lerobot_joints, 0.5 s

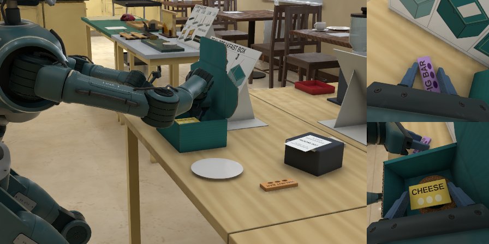R joints 73 21 -77 74 -79 61 -45, 540 33 56, 1 65 -76, 100 -1 0, 89. L joints 57 44 -74 109 -159 85 85, 548 223 17, 67 25 -70, 36 -93 1, 45. Torso joints 276. Base. Camera -20 -1419 543, 34 89 -31, 93 -36 0
{"right_j1.pos": 73.4, "right_j2.pos": 21.3, "right_j3.pos": -77.4, "right_j4.pos": 74.3, "right_j5.pos": -79.4, "right_j6.pos": 61.1, "right_j7.pos": -45.0, "right_grip.pos": 81, "left_j1.pos": 57.2, "left_j2.pos": 43.5, "left_j3.pos": -73.7, "left_j4.pos": 109.4, "left_j5.pos": -159.4, "left_j6.pos": 85.4, "left_j7.pos": 85.3, "left_grip.pos": 41, "t1.pos": 275.9, "forward.pos": 0.0, "left.pos": 0.0, "turn_left.pos": 0.0}

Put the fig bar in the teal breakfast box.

{"right_j1.pos": 72.2, "right_j2.pos": 21.1, "right_j3.pos": -77.7, "right_j4.pos": 73.7, "right_j5.pos": -79.7, "right_j6.pos": 60.3, "right_j7.pos": -46.0, "right_grip.pos": 91, "left_j1.pos": 57.4, "left_j2.pos": 43.5, "left_j3.pos": -73.6, "left_j4.pos": 109.5, "left_j5.pos": -159.1, "left_j6.pos": 85.6, "left_j7.pos": 85.1, "left_grip.pos": 23, "t1.pos": 275.8, "forward.pos": 0.1, "left.pos": 0.0, "turn_left.pos": 0.0}
